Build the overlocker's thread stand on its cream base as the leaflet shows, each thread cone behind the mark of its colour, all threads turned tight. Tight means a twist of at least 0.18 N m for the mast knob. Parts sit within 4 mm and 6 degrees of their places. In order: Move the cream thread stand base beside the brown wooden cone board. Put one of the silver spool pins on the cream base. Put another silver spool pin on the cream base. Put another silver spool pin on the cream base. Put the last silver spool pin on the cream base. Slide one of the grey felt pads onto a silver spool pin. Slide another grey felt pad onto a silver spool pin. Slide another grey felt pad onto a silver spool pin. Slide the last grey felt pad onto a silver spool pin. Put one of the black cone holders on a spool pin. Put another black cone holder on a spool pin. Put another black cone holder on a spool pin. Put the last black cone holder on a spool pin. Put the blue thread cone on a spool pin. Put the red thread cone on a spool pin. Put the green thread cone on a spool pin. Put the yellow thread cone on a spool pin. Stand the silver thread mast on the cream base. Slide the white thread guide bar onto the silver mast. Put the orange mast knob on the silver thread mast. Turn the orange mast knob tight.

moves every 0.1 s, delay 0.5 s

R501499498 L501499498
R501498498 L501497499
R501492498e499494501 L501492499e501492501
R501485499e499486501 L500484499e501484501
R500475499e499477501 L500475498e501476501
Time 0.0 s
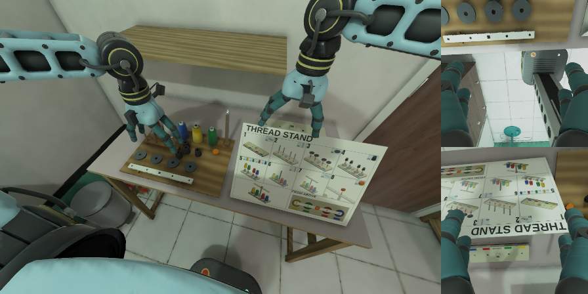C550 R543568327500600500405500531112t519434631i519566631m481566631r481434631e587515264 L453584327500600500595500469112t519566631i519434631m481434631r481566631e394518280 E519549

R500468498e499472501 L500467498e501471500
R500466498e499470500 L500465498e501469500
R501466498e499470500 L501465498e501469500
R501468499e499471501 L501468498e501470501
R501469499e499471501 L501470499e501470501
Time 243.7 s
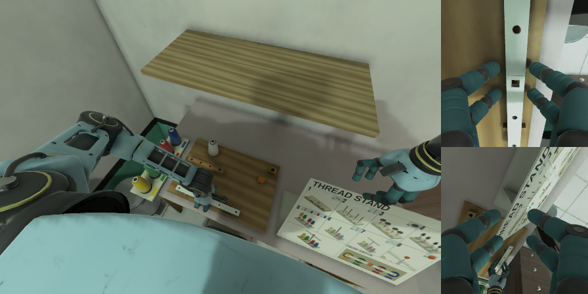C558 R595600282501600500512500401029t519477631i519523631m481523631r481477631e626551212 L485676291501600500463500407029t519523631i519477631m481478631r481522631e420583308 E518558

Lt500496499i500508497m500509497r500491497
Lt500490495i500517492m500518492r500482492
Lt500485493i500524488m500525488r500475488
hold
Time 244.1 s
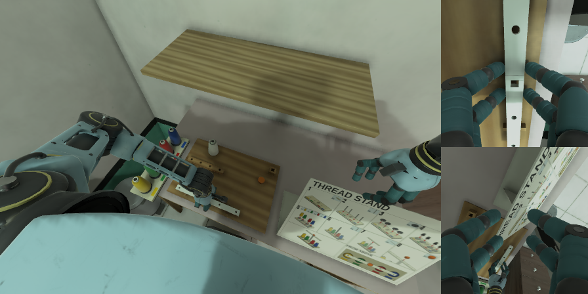C558 R595600282501600500512500401029t519477631i519523631m481523631r481477631e626551212 L485676291501600500463500407019t519518631i519482631m481482632r481518632e420583308 E518558

Li500522490
hold
hold
L498485500500499500500
L495471503500497500500
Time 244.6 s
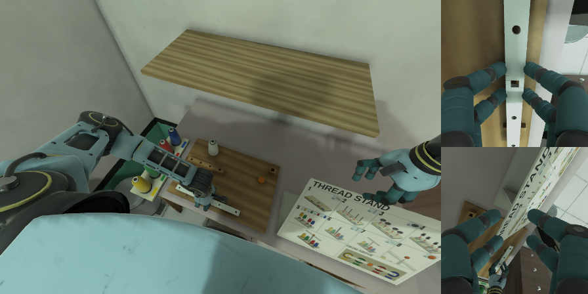C558 R595600282501600500512500401029t519477631i519523631m481523631r481477631e626551212 L485676291501600500463500407016t519517630i519484631m481484631r481516631e420583308 E518558

L484456511500488500500
L470449521500478500500
L458448531500468500500
L450449536500462500500
L447450539500459500500
L446450541500457500500
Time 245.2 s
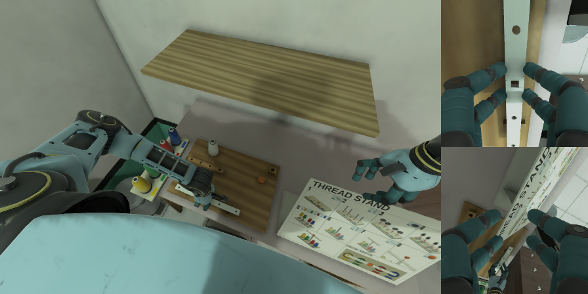C558 R595600282501600500512500401029t519477631i519523631m481523631r481477631e626551212 L484671291501600500465500406016t519517630i519484631m481484631r481516631e417579309 E518558

L445451541499457501500
L445451541499456501500
L445451541499457501500
L445450541500457500500
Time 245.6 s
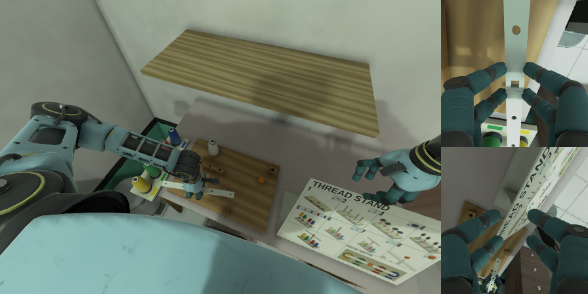C558 R595600281501600500512500401029t519477631i519523631m481523631r481477631e626551212 L472656300501600500496500400016t519517630i519484631m481484631r481516631e400568302 E518558

L445450541500457500500
L445451541500457501500
L446455540500457501500
L449463538499459501500
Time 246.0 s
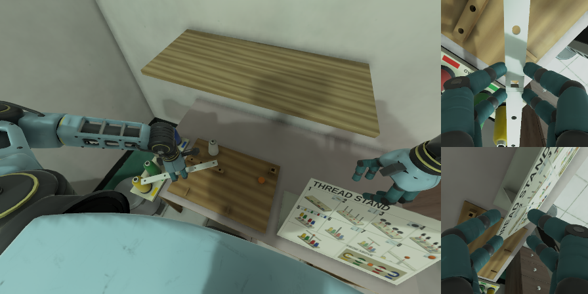C558 R595600282501600500512500401029t519477631i519523631m481523631r481477631e626551212 L456641313501600500539499408016t519517630i519484631m481484631r481516631e387557289 E518558

L461482529500468500500
L474501518500479500500
L487509508
L494508503
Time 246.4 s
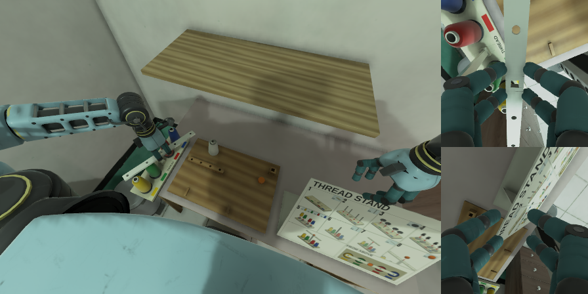C558 R595600282501600500512500401029t519477631i519523631m481523631r481477631e626551213 L440626326501600500575499434016t519517630i519484631m481484631r481516631e381552278 E518558

hold
hold
hold
hold
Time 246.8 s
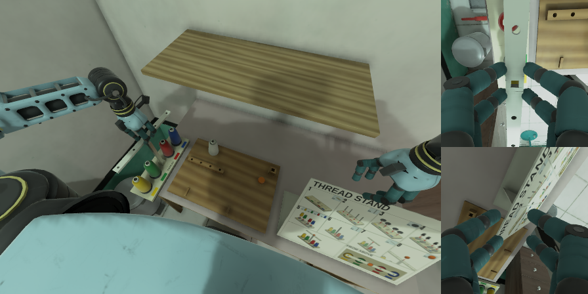C558 R595600282501600500512499401029t519477631i519523631m481523631r481477631e626551212 L428621334502600499593498462016t519517630i519484631m481484631r481516631e381551276 E518558

hold
hold
L501499498
hold
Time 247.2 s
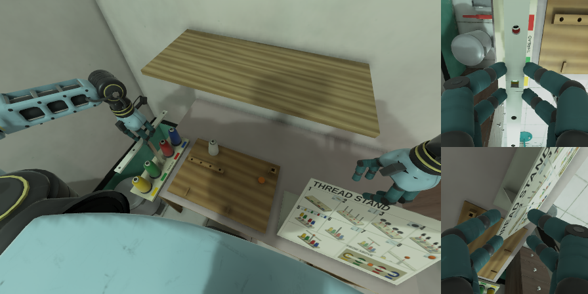C558 R595600282501600500512499401029t519477631i519523631m481523631r481477631e626551212 L427623335501600500593499464016t519517630i519484631m481484631r481516631e381551276 E518558

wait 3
L500502499
L501504499
L501507499
L501507499
hold
L500503499
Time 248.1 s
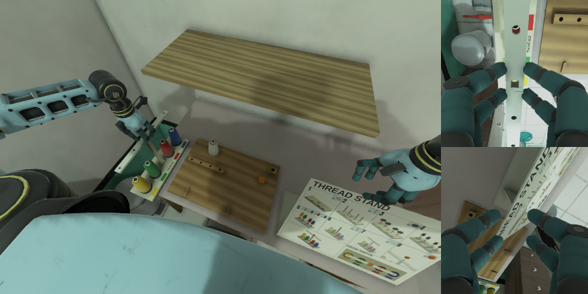C558 R595600282501600500512499401029t519477631i519523631m481523631r481477631e626551212 L427623335501600500593499464016t519517630i519484631m481484631r481516631e381551276 E518558

hold
hold
hold
L500501499
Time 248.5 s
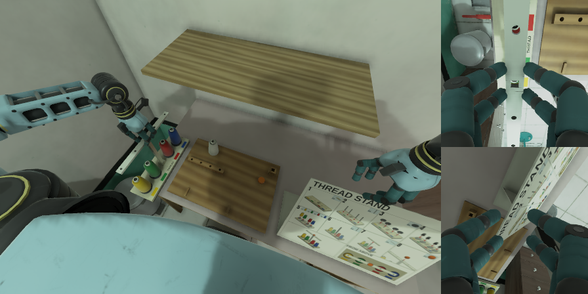C558 R595600282501600500512499401029t519477631i519523631m481523631r481477631e626551212 L428625335501600500593499464016t519517630i519484631m481484631r481516631e381551277 E518558

L500504499
L500506499
L500507498
L500507498
L500507498
